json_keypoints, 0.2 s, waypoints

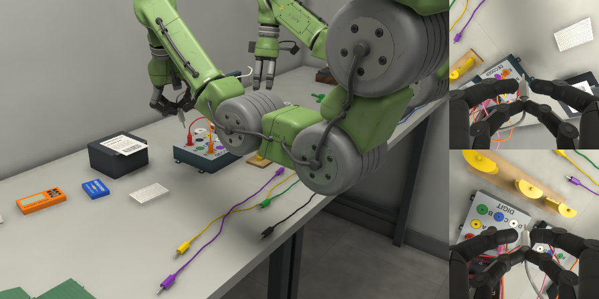R 591 -271 177, -4 18 -98, -51 84 18, 12, tips 18 -14 131, 18 14 130, -18 8 144, -18 -7 144. L 591 63 213, 12 -31 -94, 58 79 -19, 12, tips 18 14 131, 18 -14 130, -18 -7 144, -18 7 144. Base. Camera -97 711 560, 58 -69 -43, -76 -65 0
{"right": {"points": [595.9, -292.7, 294.9, 599.0, -284.3, 174.2, 582.8, -257.8, 179.8], "thumb": [18.4, -13.7, 130.9], "index": [18.4, 13.9, 130.3], "middle": [-18.4, 7.5, 144.4], "ring": [-18.4, -6.7, 144.0]}, "left": {"points": [576.7, 101.1, 325.9, 600.0, 76.1, 209.8, 581.5, 50.9, 215.9], "thumb": [18.4, 13.9, 130.7], "index": [18.4, -14.0, 130.3], "middle": [-18.4, -6.6, 143.7], "ring": [-18.4, 6.9, 143.7]}, "base": [0.0, 0.0, 0.000]}

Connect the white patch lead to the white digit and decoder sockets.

{"right": {"points": [597.0, -292.7, 293.8, 598.7, -284.2, 173.0, 582.8, -257.5, 178.8], "thumb": [18.4, -13.7, 130.1], "index": [18.4, 14.1, 130.4], "middle": [-18.4, -1.4, 140.6], "ring": [-18.4, 1.1, 140.4]}, "left": {"points": [579.9, 57.3, 325.0, 602.8, 32.4, 208.8, 584.3, 7.1, 215.0], "thumb": [18.4, 14.4, 130.1], "index": [18.4, -14.1, 130.3], "middle": [-18.4, 0.6, 140.5], "ring": [-18.4, -1.1, 140.1]}, "base": [0.0, 0.1, 0.000]}
